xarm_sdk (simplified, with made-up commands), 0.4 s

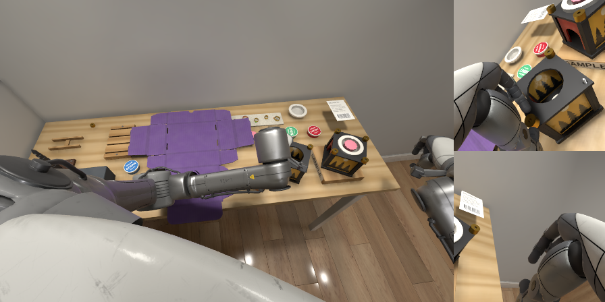R 625 -335 993, 30 -5 -95, 95 0 31, 14, tips 16 29 122, 18 72 124, 7 47 80, -11 43 71. L 529 21 908, 0 0 -100, -100 9 0, 12, tips 16 -31 122, 18 -71 123, 7 -47 80, -11 -43 71. Base. Head 24 56. Camera 120 27 1511, 51 23 -83, 40 -92 0
right.set_servo_cartesian([625.1, -335.5, 992.9, 162.2, 3.1, 89.2])
right.set_gripper_position(114)
right.move_thumb(16.2, 29.4, 122.3)
right.move_index(17.6, 72.2, 123.8)
right.move_middle(6.8, 46.9, 80.1)
right.move_ring(-10.7, 43.4, 71.3)
left.set_servo_cartesian([528.6, 21.0, 907.6, -180.0, -0.2, -94.9])
left.set_gripper_position(99)
left.move_thumb(16.4, -30.7, 121.8)
left.move_index(18.2, -71.1, 123.2)
left.move_middle(6.8, -46.7, 79.6)
left.move_ring(-10.6, -43.3, 71.3)
base.move(0.0, 0.0, 0.0)
head.move(23.8, 56.0)

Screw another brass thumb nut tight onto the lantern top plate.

right.set_servo_cartesian([625.0, -335.7, 992.9, 162.2, 3.1, 89.2])
right.move_thumb(16.5, 29.7, 122.5)
right.move_index(17.7, 72.3, 123.9)
right.move_middle(6.6, 47.1, 80.4)
right.move_ring(-10.6, 43.2, 71.0)
left.set_servo_cartesian([527.0, 20.5, 906.9, -180.0, 0.0, -95.2])
left.set_gripper_position(49)
left.move_thumb(17.4, -34.7, 121.8)
left.move_index(18.2, -67.1, 123.2)
left.move_middle(6.8, -47.5, 79.2)
left.move_ring(-10.6, -43.3, 71.4)
head.move(23.7, 56.0)
